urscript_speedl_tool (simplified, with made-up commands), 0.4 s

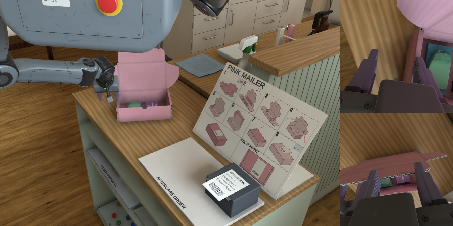R -75 532 1267, -3 97 25, 99 0 10, 56. L -245 717 1177, -5 86 51, 99 0 10, 56. Base. Camera 801, 0 56 83, 100 -1 0

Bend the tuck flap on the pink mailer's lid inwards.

right: speedl(in_tool([-0.063, 0.002, 0.006, 0.00, 0.26, 0.01]), a=5)
right: rq_move(104)
left: speedl(in_tool([0.000, 0.000, 0.000, 0.00, 0.00, 0.00]), a=5)
left: rq_move(102)
set_base([0.000, 0.000, 0.000])
